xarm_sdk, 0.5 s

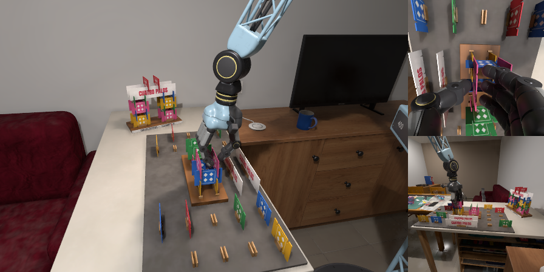R 659 87 151, 11 6 -99, 84 53 12, 16, tips 0 -21 176, 30 19 179, 0 18 179, -30 18 178. Base. Camera 471 686 552, 31 -82 -47, -93 -36 2
arm.set_servo_cartesian([659.0, 87.1, 151.1, 172.9, 0.2, 122.0])
arm.set_gripper_position(88)
arm.move_thumb(0.0, -20.6, 176.0)
arm.move_index(30.3, 18.7, 178.5)
arm.move_middle(0.0, 18.4, 178.5)
arm.move_ring(-30.3, 18.0, 178.5)
base.move(0.0, 0.0, 0.0)

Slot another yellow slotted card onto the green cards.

arm.set_servo_cartesian([607.5, 119.2, 192.0, 172.8, 0.2, 122.0])
arm.set_gripper_position(87)
arm.move_thumb(0.0, -21.0, 175.9)
arm.move_index(30.3, 18.9, 178.5)
arm.move_middle(0.0, 18.6, 178.5)
arm.move_ring(-30.3, 18.1, 178.4)
